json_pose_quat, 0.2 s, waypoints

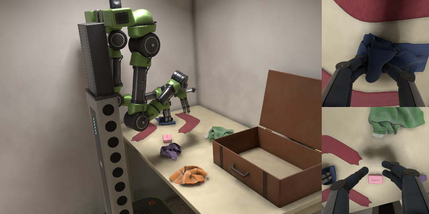R 347 -98 191, 17 1 -98, -30 -95 -6, 30, tips 0 -24 145, 12 23 146, -12 23 146. L 365 228 26, 0 0 -100, 13 99 0, 14, tips 0 15 146, 12 -16 147, -12 -16 147. Base. Camera -497 -1692 815, 38 87 -31, 90 -42 -9
{"right": {"position": [0.347, -0.098, 0.191], "rotation": [0.017, -0.985, 0.152, -0.086], "gripper": 0.030, "thumb": [0.000, -0.024, 0.145], "index": [0.012, 0.023, 0.146], "middle": [-0.012, 0.023, 0.146]}, "left": {"position": [0.365, 0.228, 0.026], "rotation": [0.001, 0.067, 0.998, -0.002], "gripper": 0.014, "thumb": [0.000, 0.015, 0.146], "index": [0.012, -0.016, 0.147], "middle": [-0.012, -0.016, 0.147]}, "base": [0.000, 0.000, 0.000]}

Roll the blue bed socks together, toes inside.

{"right": {"position": [0.347, -0.097, 0.191], "thumb": [0.000, -0.025, 0.146]}, "left": {"position": [0.365, 0.229, 0.025], "rotation": [0.002, 0.067, 0.998, 0.000], "gripper": 0.000, "thumb": [0.000, 0.007, 0.143], "index": [0.012, -0.010, 0.145], "middle": [-0.012, -0.009, 0.145]}}
